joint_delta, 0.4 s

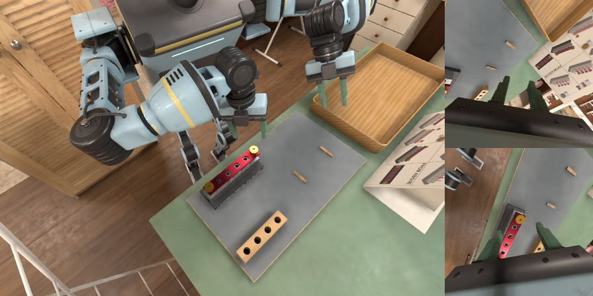R joints 123 16 -77 106 -94 96 -53, 460 10 183, 18 12 -98, 59 78 20, 70. L joints 126 60 -77 130 -110 90 -159, 504 254 218, 58 1 -81, 60 67 44, 38. Torso joints 362. Base. Camera 761 -201 702, -48 20 -85, 46 89 -5

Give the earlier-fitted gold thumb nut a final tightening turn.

R544574542659438458585500 L507499504498506505499500 T496 B500500500
